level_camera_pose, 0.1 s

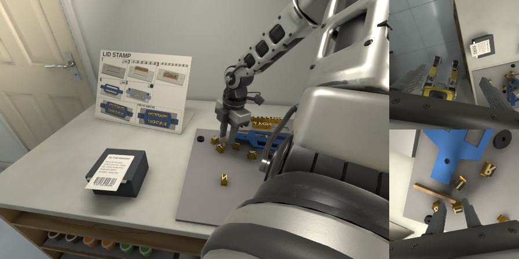R 110 360 464, -4 100 1, 48 3 -88, 33. L -271 3 155, 0 100 0, 58 0 82, 110. Base. Head -55 35. Camera 1279, 0 58 82, 100 0 0
R527590366496600501548503412033 L432501289500600500558500582110 B500500500 E500500

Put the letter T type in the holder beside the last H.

R523591363499600500554500416033
